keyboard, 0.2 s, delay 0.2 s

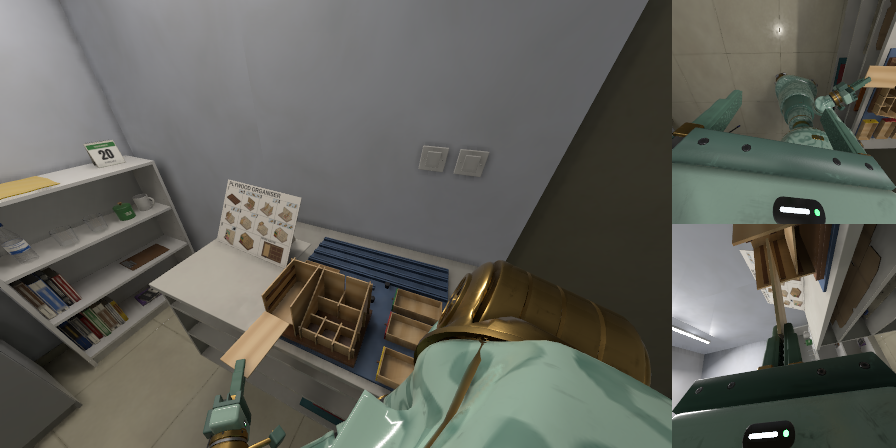R -216 550 251, -19 2 98, -2 100 -3, 3. L -420 202 -34, 0 100 0, 62 0 78, 110. Base. Head -51 33. Camera 663, 0 54 84, 100 0 0

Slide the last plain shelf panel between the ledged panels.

R> w6 e1 x3
